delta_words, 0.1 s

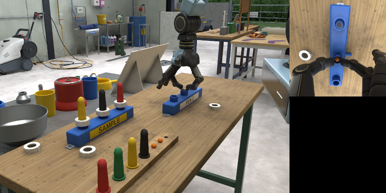R 173 352 1173, 0 100 0, -85 0 53, 15, tips 0 -21 158, 30 108 169, 0 17 160, -30 108 169. Base. Camera 425, 0 31 95, 100 0 0

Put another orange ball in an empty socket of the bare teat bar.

R up 3 open 9t500496500i500510493m500505500r500510493 B500500500
